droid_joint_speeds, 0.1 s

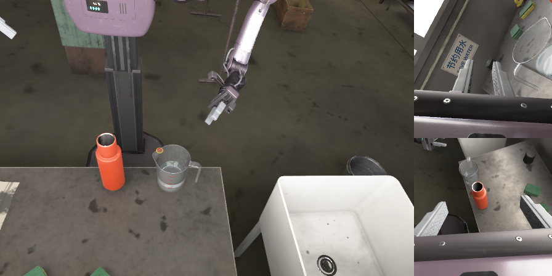R joints 121 66 -91 101 -69 45 -110, 495 -183 542, 17 71 -68, 97 -24 -1, 110. L joints 61 98 -128 114 53 25 5, 410 341 256, 86 -51 -6, -28 -36 -89, 28. Torso joints 889. Camera 1054 153 944, -62 18 -76, 10 98 15

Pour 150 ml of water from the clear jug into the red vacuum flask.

[0.00, 0.00, 0.00, 0.01, 0.00, 0.00, 0.00, 0.00, -0.15, -0.51, -0.19, -0.25, 0.48, -0.47, 0.72, 0.75, 0.002]
